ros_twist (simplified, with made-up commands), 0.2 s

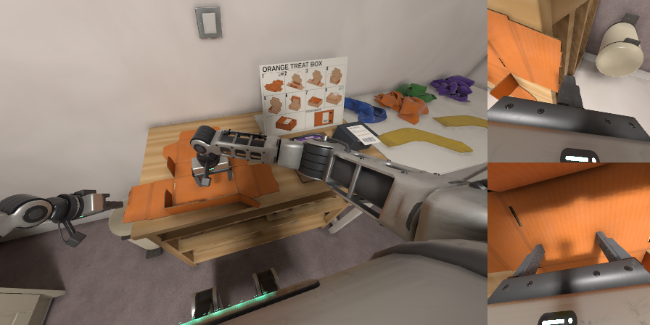R 468 -4 15, 6 0 -100, 1 100 0, 99. L 453 322 13, 41 -30 -86, 11 95 -28, 0. Base. Head -15 50. Camera 113 -20 517, 62 -17 -76, -26 -97 0

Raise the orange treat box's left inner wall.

right_twist: {linear: {x: 0.000, y: 0.000, z: 0.000}, angular: {x: 0.00, y: 0.00, z: 0.00}}
right_gripper: {position: 0.100}
left_twist: {linear: {x: -0.004, y: -0.035, z: -0.040}, angular: {x: -0.08, y: 0.00, z: 0.01}}
left_gripper: {position: 0.000}
cmd_vel: {linear: {x: 0.000, y: 0.000}, angular: {z: 0.00}}
head: {pan: 0.00, tilt: 0.00}
